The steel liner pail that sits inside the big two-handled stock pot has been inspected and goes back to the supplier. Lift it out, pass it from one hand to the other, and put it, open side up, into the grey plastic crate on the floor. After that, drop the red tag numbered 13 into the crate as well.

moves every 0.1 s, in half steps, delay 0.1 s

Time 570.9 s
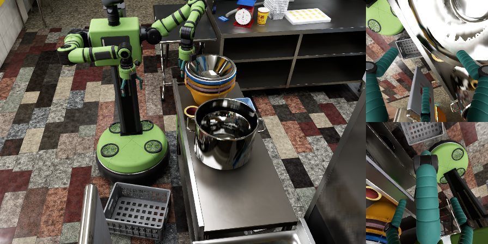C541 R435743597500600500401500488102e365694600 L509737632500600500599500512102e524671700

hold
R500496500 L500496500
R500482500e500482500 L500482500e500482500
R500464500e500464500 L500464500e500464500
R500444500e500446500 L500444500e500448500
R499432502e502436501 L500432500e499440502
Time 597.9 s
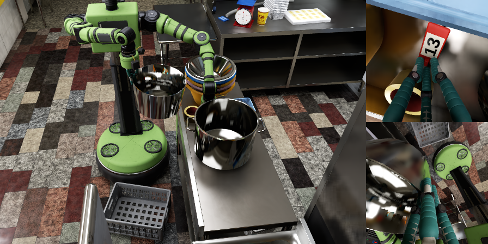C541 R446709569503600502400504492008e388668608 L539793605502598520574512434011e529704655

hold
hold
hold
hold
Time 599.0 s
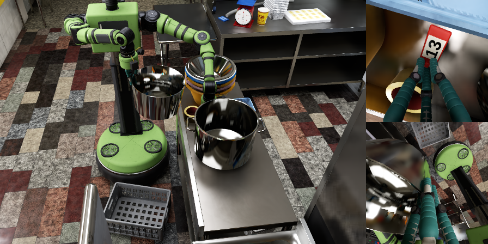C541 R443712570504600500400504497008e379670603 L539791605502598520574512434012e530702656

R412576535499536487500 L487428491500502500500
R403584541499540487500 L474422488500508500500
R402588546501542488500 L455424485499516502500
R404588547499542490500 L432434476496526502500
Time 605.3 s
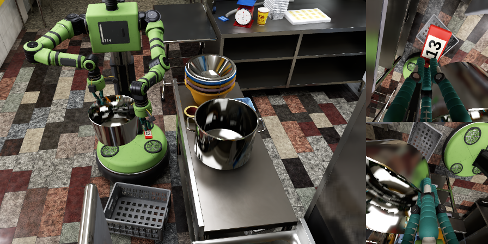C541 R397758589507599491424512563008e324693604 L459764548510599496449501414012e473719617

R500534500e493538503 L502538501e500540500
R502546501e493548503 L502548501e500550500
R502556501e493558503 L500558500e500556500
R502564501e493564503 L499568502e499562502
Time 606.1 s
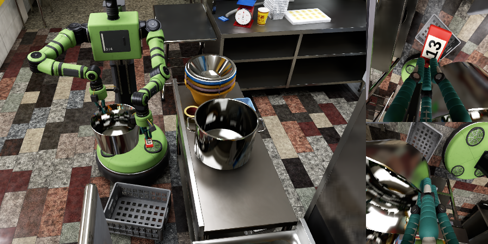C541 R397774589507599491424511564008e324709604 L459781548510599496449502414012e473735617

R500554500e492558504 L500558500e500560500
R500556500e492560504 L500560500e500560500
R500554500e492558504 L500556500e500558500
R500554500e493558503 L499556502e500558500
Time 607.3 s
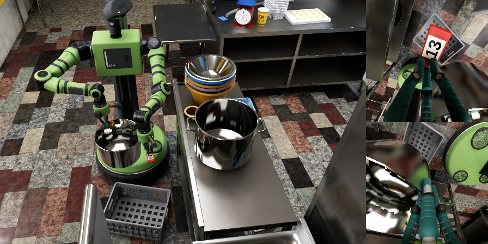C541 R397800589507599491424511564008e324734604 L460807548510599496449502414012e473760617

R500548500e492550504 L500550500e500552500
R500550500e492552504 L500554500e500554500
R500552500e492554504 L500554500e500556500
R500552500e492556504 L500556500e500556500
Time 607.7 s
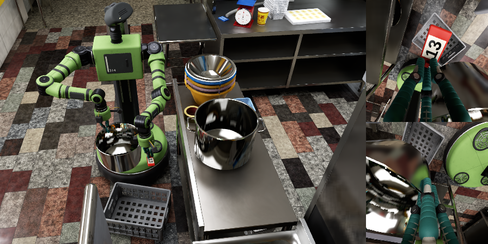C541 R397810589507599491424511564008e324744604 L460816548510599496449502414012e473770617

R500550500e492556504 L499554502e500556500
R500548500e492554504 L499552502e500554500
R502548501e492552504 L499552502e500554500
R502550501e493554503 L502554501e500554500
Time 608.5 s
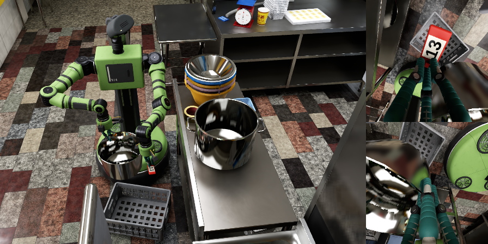C541 R397826589507599491424511564008e324761604 L459833548510599496449502414012e473787617

R500534500e491542503 L502536501e501546498
R501522498e492530504 L500526500e501532498
hold
hold
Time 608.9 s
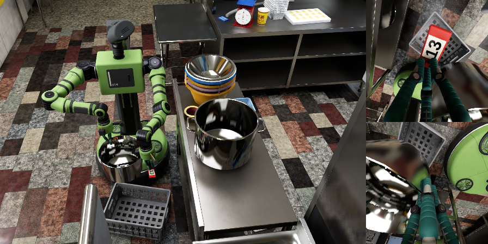C541 R397832589507599491424511564008e324766604 L460838548510599496449501414012e473793617

hold
hold
R500500500 L501502503
R500504500e492508504 L501508503e500508500
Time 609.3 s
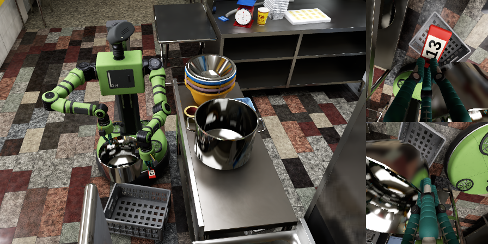C541 R397833589507599491424511564008e324767604 L459839548510599496449501414012e473793617

R500512500e492516504 L501516503e500516500
R500522500e492526504 L500526500e500526500
R500532500e493536503 L500536500e500536500
R502542501e493544503 L500546500e500546500
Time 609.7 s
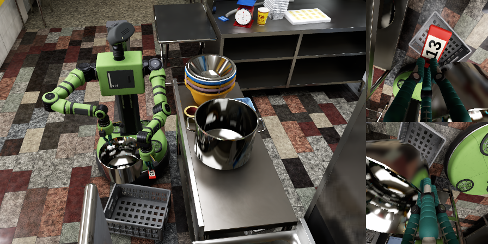C541 R397835589507599491424511563008e324771604 L460842548510599496449502414012e473797617

R502552501e493552503 L500554500e500554500
R502562501e493560503 L500564500e499560502
R501562498e493562503 L500566500e499562502
R501562498e493562503 L499564502e499560502
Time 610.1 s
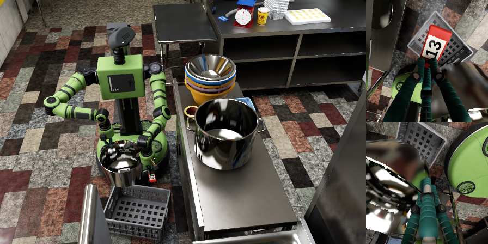C541 R397844589507599491424512563008e324780604 L460851548510599496449502414012e473805617

R501554498e492556504 L499556502e500556500
R500552500e492554504 L500554500e500554500
R500550500e492554504 L500554500e500556500
R500554500e492556504 L500558500e500558500
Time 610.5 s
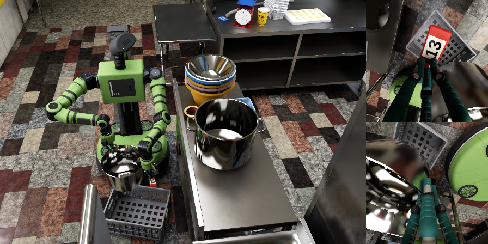C541 R397853589507599491424511564008e324786604 L459859548510599496449502414012e473812617

R500552500e492556504 L500556500e500558500
R500554500e492558504 L500558500e500558500
R501552498e492558504 L500556500e500558500
R501554498e492558504 L500558500e500558500
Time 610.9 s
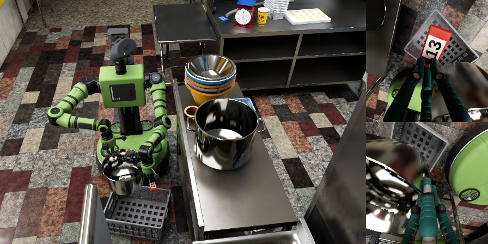C541 R397863589507599491424511564008e324798604 L460869548510599496449501414012e473823617

R501552498e492558504 L499556502e500558500
R500552500e492556504 L499554502e500556500
R502550501e492554504 L499554502e500556500
R500550500e492554504 L500552500e500554500
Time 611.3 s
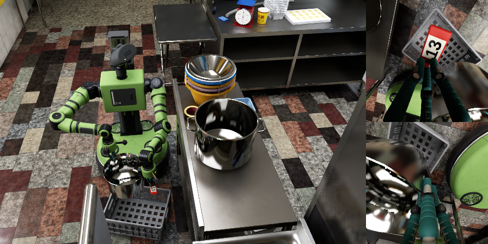C541 R397872589507599491424511564008e324807604 L459878548510599496449502414012e473832617

R500550500e492552504 L500552500e500554500
R500548500e492552504 L500552500e500554500
R500550500e492554504 L500554500e500554500
R501550498e493554503 L500554500e500554500
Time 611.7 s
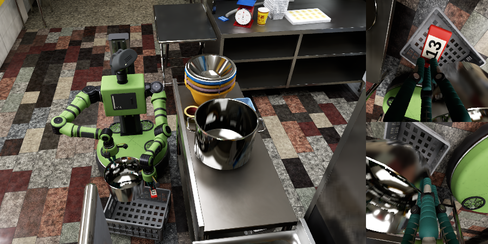C541 R397880589507599491424511563008e324815604 L459886548510599496449501414012e473841617

R501552498e493554503 L500556500e500556500
R501552498e493556503 L500556500e500556500
R502552501e492556504 L500554500e500556500
R502550501e492554504 L500554500e500556500
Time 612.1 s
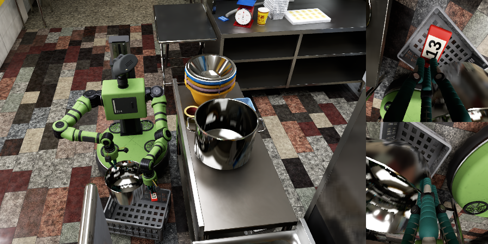C541 R397889589507599491424511564008e324824604 L459895548510599496449502414012e473849617

R500550500e492554504 L500554500e500556500
R500552500e492556504 L500556500e500558500
R501554498e492558504 L500558500e500560500
R501556498e492560504 L500558500e500560500
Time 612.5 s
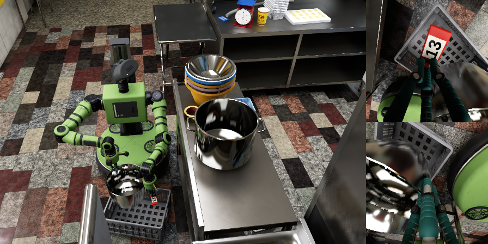C541 R397898589507599491424511563008e324833604 L459904548510599496449501414012e473858617

R501552498e492558504 L500556500e500558500
R500544500e492554504 L500548500e503556499
R500536500e491546503 L499538502e503548499
R500524500 L502528501e503536499
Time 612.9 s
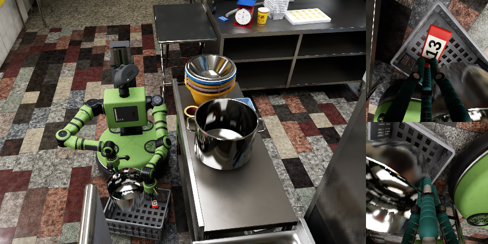C541 R397906589507599491424511563008e324841604 L459913548510599496449501414012e473867617

R501514498 L502516501
R501504498
hold
hold
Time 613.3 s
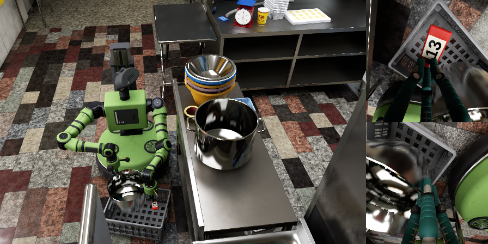C541 R397909589507599491424511564008e324844604 L460915548510599496449501414012e473870617

R504504501
R507510500495502497500
R512524501
R513538499496502499500
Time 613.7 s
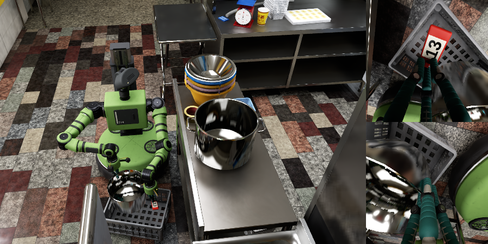C541 R398910589507599490424512564008e324844604 L460915548510599496449501414012e473870617

R512554501496502499500
R510564499
R506572499
R503576499495500497500
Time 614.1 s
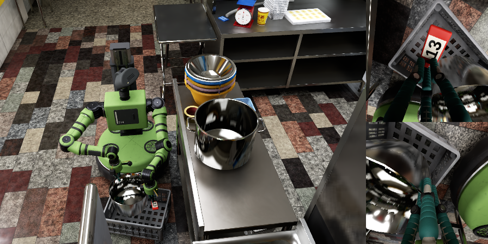C541 R399920589506599490424511565008e328850603 L460915548510599496449501414012e473870617

R500578500
R500580500
R500582500
R500584500
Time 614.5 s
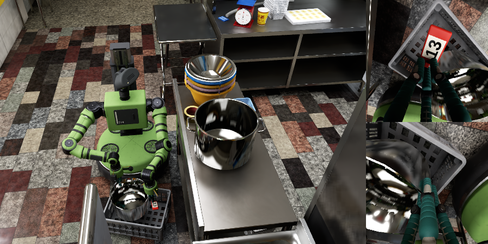C541 R399934589506599490424511565008e329857604 L460915548510599496449501414012e473870617

R500586500
R501584498
R500576500
R502566501
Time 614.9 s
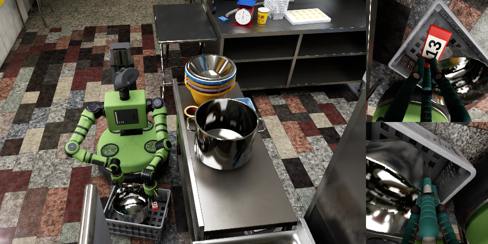C541 R399948589506599490424511565008e332865605 L460915548510599496449501414012e473870617

R500548500
R501532498
R501516498e502504501
hold
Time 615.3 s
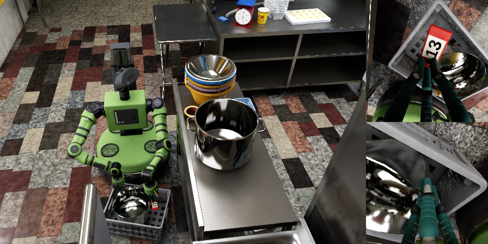C541 R399955589506599490424511565008e334868606 L460915548510599496449501414012e473870617

hold
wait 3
R500498500
R501500498
R501504498
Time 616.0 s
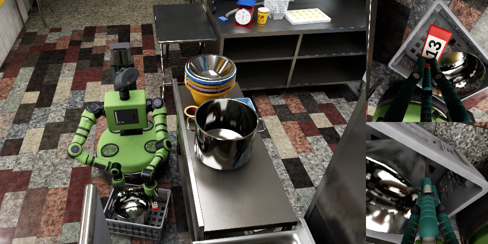C541 R400955589506599490424511565008e334868606 L460916548510599496449501414012e473870617

R501508498
R500510500
R498512499
R499512497
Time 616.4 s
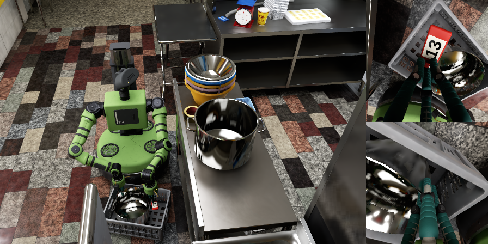C541 R399957589506599490424511565008e334869606 L460916548510599496449501414012e473870617

R501510498
R501510498
R501510498
R498512499
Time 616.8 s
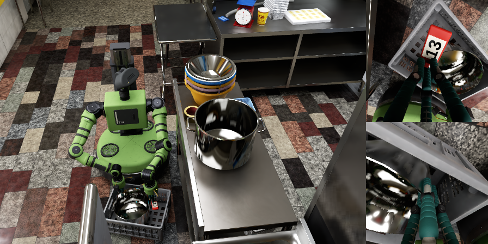C541 R400959589507599489424512564008e335870606 L460915548510599496449501414012e473870617

R498512499
R500500500500500500500
R500500500498500499500
hold
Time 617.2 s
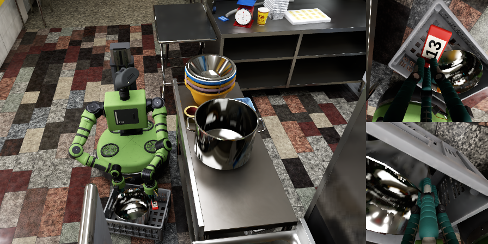C541 R400959589507599489424512564008e335870606 L460915548510599496449501414012e473870617

hold
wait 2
R500500500498500499520 L500500500
L499508504500502500500
R500498500 L501522510
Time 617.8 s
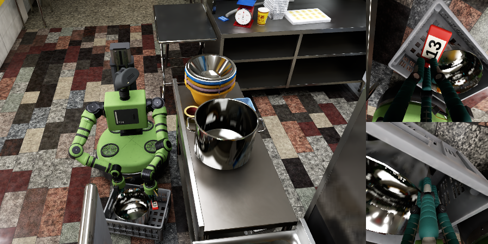C541 R400959589507599489424512564017e335870606 L460915548510599496449501414012e473870617

R499490502 L502546523503506499500
R498480503 L502570533503508499500
R497460505 L501594542504510501500
R496444507 L501608546504512501500
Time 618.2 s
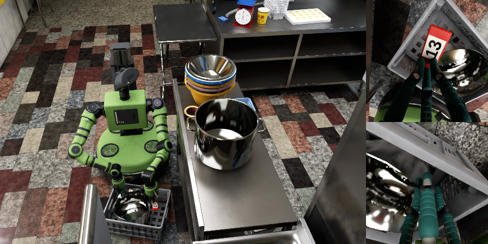C541 R399957589507599489425513564028e333869606 L460925552510599496445503416012e476876620

R496426507 L503612543503510499500
R494414508 L503608535503508499500
R494402506 L504598522
R494394501 L505592511
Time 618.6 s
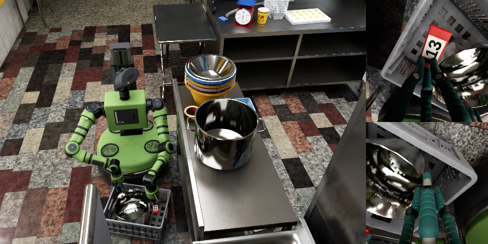C541 R399944590507599488425513564028e329863605 L460942558510599498442504419012e476884626

R493384496 L505588503500502500500
R496376492500500500500 L504586501
R494372491 L506584499
R497372491 L506582499
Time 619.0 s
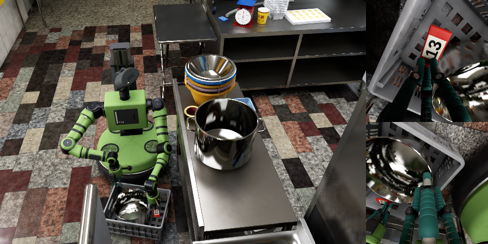C541 R398925589508599488425514564028e326853604 L461956558510599498441505419012e473886626

R496384492e489436498 L504576498
R496400492e494442498 L506566499e458486487
R496428495 L504550498e461482486
R498454496 L503536499e471486490
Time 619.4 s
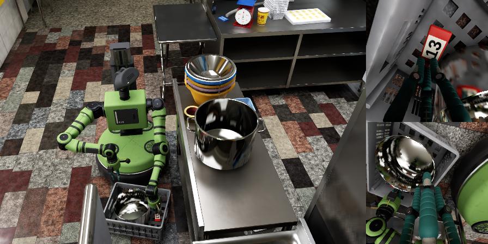C541 R397909588508599488425514564028e324844604 L462967558510599498441505419012e466884624

R499476497 Le481490492
hold
hold
hold
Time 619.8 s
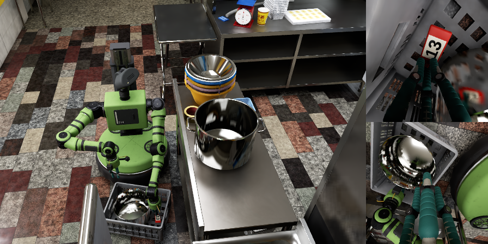C541 R397906588507599488425513564028e324842604 L462969558510599498441504420012e463882622

hold
hold
R500500500
R500502500
R500504500
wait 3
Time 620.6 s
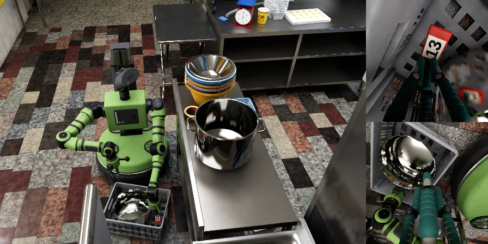C541 R397906588507599488425513564028e324842604 L462969558510599498441504420012e463882622

hold
L500500500500500500518
hold
hold
hold
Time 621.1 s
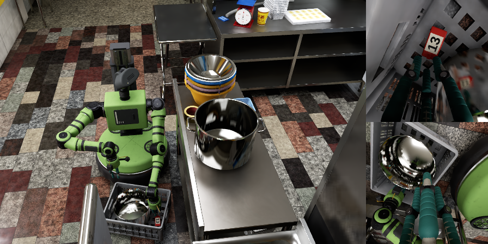C541 R397906588507599488425513564028e324842604 L462969558510599498441504420030e463882622

hold
L500498500
L500490500
L500474500
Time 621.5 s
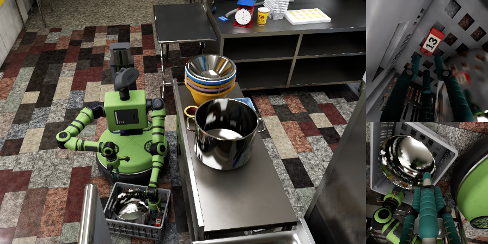C541 R397906588507599488425513564028e324842604 L462969558510599498441504420030e463882622

L497452501
L496426502
L493408503
L493400503
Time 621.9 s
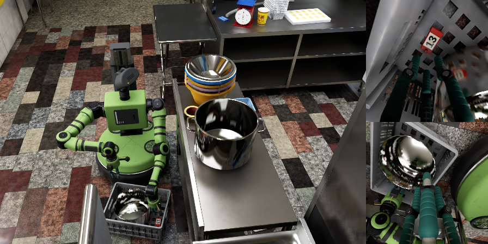C541 R397906588507599488425513564028e324842604 L461961558510599498441504420030e472886626

L493394503
L492394502
L491392499
L484392494
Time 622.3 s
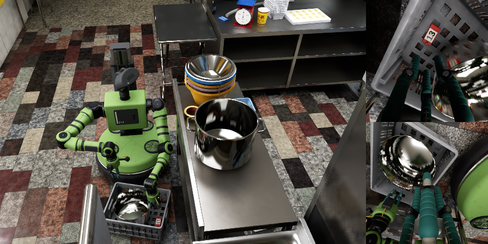C541 R397906588507599488425513564028e324842604 L460947559510599497441504419030e476886626

L484402492
L484422492
L487448494
L492472497
